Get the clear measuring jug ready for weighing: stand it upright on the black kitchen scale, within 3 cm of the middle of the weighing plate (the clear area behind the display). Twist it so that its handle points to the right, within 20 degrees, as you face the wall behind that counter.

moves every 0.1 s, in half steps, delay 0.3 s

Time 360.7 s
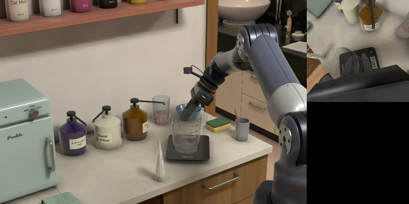C522 R518678654442582496503507600026e564592582

R512476498
R522456496502500499530
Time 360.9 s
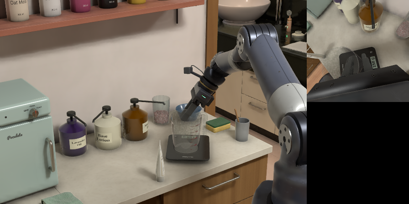C522 R518678654443582496503507600026e564592582

R531442491
R536434483500498500540
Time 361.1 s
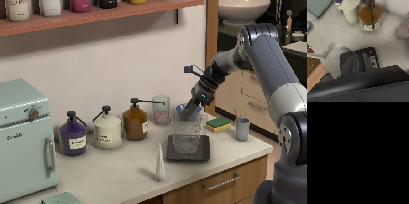C522 R520676654443582496503507600041e564591581

R540436475500498500540
R541438465500500500540
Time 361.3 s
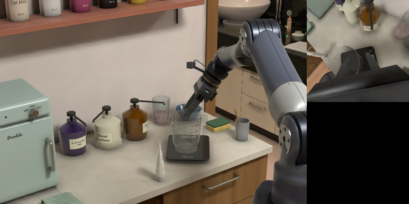C522 R523670653443582497503506600059e566586580

R540448456500500500533
R535460456
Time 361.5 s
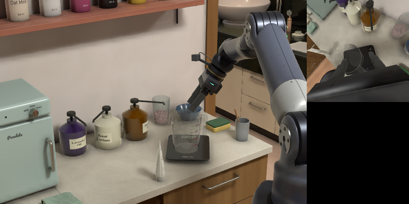C522 R527663651443582496502506600077e569580577

R527474461498500501500
R516484473
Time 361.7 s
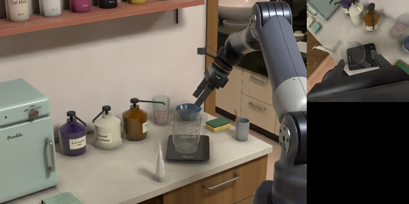C522 R532657646443582497502506600095e571572573

R506492487
R501498496
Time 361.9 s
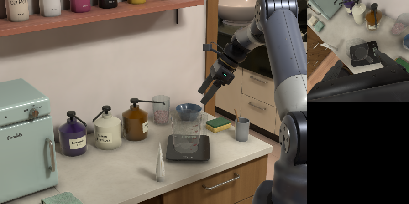C522 R535654641442582496503506600110e573568570

hold
hold
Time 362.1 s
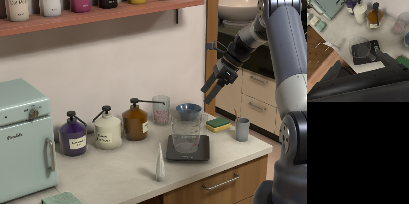C522 R536653640442582496502506600110e573566569

hold
hold
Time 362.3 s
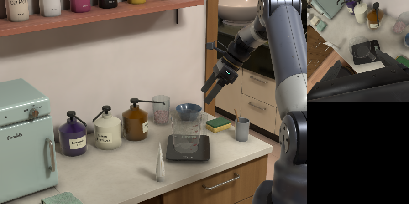C522 R536654640442582496502506600110e573566569

hold
hold
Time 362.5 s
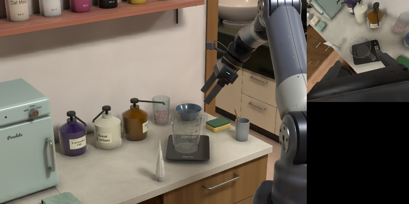C522 R536654640442582496502506600110e573566569

hold
hold
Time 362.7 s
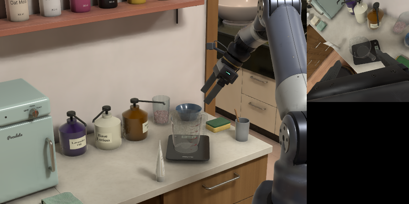C522 R536654640442582496502506600110e573566569

hold
hold
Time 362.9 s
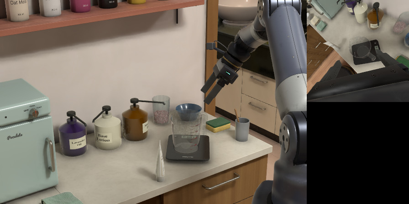C522 R536654640442582496502506600110e573566569

done
